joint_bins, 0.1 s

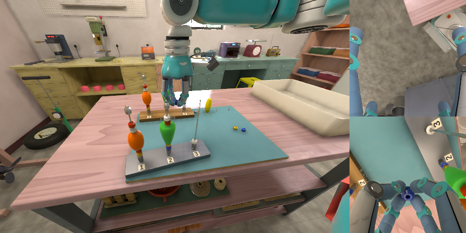R joints 62 54 -63 111 79 -90 -24, 419 -218 179, 0 0 -100, -2 100 0, 13, tips 0 -13 123, 13 0 123, 0 14 123, -13 0 123. L joints 88 60 -59 91 -79 107 -37, 476 258 403, 0 0 -100, 0 -100 0, 126, tips 0 73 123, 73 0 123, 0 -73 123, -73 0 123. Torso joints 588. Base. Head -32 34. Camera 152 -46 341, 70 -43 -57, -52 -85 0

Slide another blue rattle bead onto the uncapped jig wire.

130 135 133 141 135 124 135 0 128 128 128 128 128 128 128 128 128 128 128 128 128 128 128 128 128 128 128 255 128 128 128 128 128 128 128 128 128 128 128 128 128 128 128 128 128 128
